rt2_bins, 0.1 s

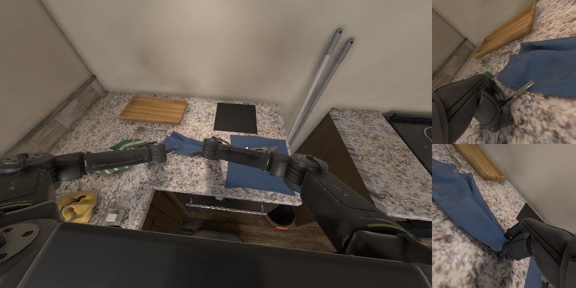R 501 78 939, 1 0 -100, 99 12 1, 0, tips 10 50 98, 19 47 105, 3 43 105, -10 40 102, -23 41 92. L 459 309 917, 0 0 -100, -72 -69 0, 6, tips 15 -26 91, 15 -53 92, 5 -37 62, -8 -34 55, -18 -33 49. Base. Head 6 54. Camera 126 9 1540, 58 6 -81, 10 -100 0

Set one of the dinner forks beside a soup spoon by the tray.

0 128 128 128 128 128 128 255 128 128 128 128 128 128 128 128 128 128 128 128 128 128 128 128 128 128 128 128 128 245 128 126 128 128 130 128 128 128 128 128 128 128 128 128 128 128 128 128 128 128
